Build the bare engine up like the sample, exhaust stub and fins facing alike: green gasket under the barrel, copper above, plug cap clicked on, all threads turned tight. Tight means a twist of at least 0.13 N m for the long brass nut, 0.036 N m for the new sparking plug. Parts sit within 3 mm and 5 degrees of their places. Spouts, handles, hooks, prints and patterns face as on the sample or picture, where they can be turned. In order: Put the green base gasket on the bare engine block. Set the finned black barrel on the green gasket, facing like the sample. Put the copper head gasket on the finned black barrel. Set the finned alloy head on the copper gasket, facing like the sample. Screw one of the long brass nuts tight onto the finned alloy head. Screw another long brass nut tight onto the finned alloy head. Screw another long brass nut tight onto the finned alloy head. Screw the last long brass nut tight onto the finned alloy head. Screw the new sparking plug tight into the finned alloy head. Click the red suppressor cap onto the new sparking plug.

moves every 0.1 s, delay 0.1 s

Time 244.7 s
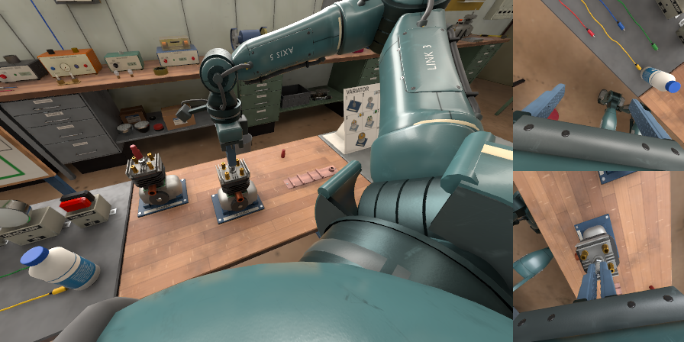C545 R484574337501600499473501596008e556500339 L366557238500600500563499578110e381522167 E460545

hold
R500500500500499500514
R500500500500498500500
R500500500500494500500
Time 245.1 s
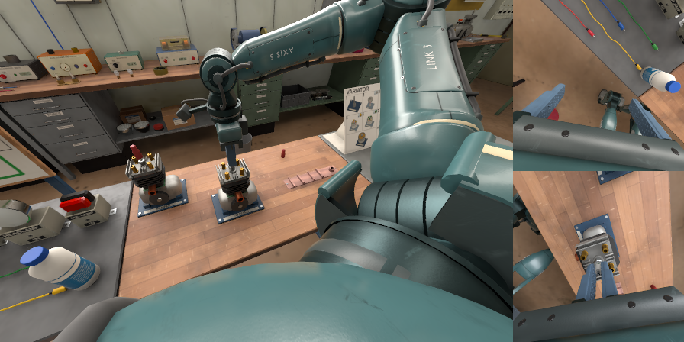C545 R484574337501600499474501596015e556500339 L366557238500600500563499578110e381522167 E460545

R500500500500482500500
R500500500500468500500
R500500500500455500500
R500500500500447500500e501506502
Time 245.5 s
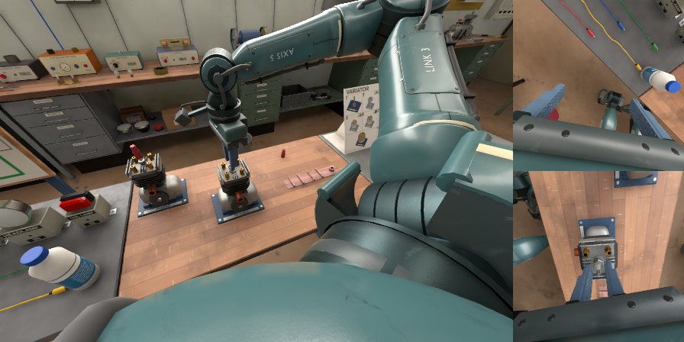C545 R484574337501600499444501583022e556501339 L366557238500600500563499578110e381522167 E460545

R500500500499443500500
R500500500500442500500
R500500500500442500500
R500500500500442500500e500505502
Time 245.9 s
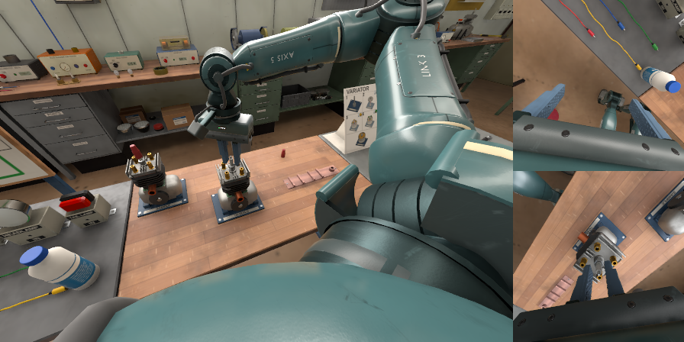C545 R484574337501600499401501516022e557504341 L366557238500600500563499578110e381522167 E460545

R500500500500442500500
R500500500500442500500
R500501500499442500500
R500501500499442500500e501505502
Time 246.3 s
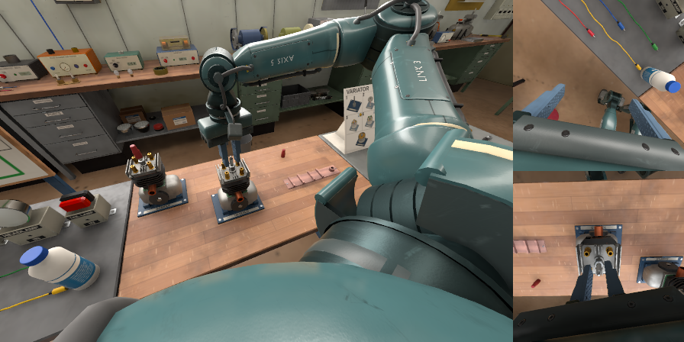C545 R484574337501600500422501438022e557507342 L366557238500600500563499578110e381522167 E460545

R500500500500442500500
R500499500500442500500
R500500500499442500500e501504501
R500500500499442500500
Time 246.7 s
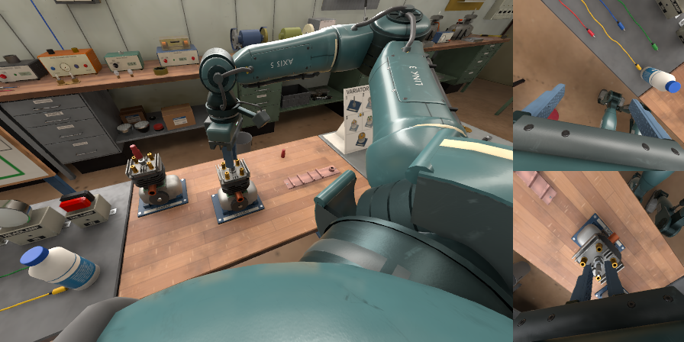C545 R484574337502600499494500400022e557510343 L366557238500600500563499578110e381522167 E460545

R500500500500442501500
R500500500500442501500
R500500500499442500500e500503501
R500500500500442500500
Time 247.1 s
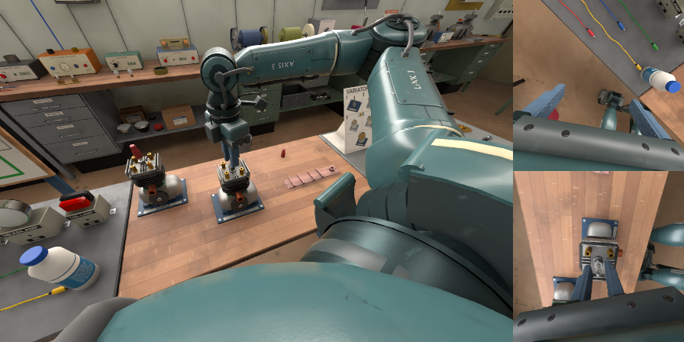C545 R484574337501600499569499428022e558512343 L366557238500600500563499578110e381522167 E460545

R500500500500441500500
R500500500500442500500
R500500500499442500500e500503501
R500500500499442500500
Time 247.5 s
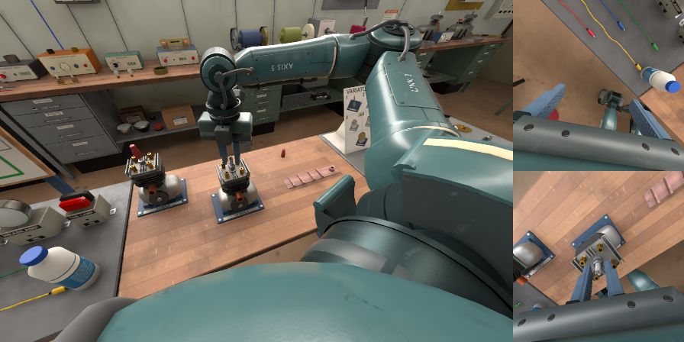C545 R484574337501600500600499503022e558514344 L366557238500600500563499578110e381522167 E460545

R500500500500442500500
R500501500500442500500e500503501
R500500500500441500500
R500500500500443500500
